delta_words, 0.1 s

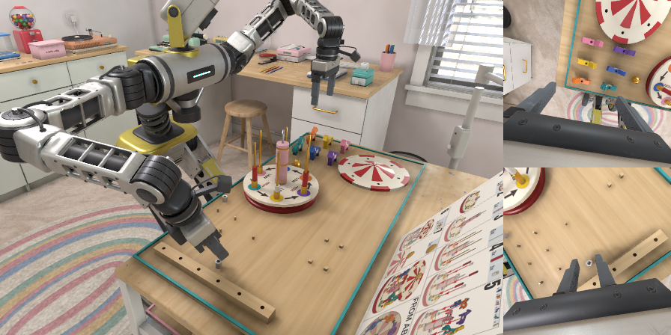R -66 465 497, 39 89 23, 50 0 -87, 30. L 231 342 1063, 0 100 0, -56 0 -83, 110. Base. Camera 527, 0 50 87, 100 0 0

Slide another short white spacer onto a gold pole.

R right 1 down 22 L right 0 B500500500
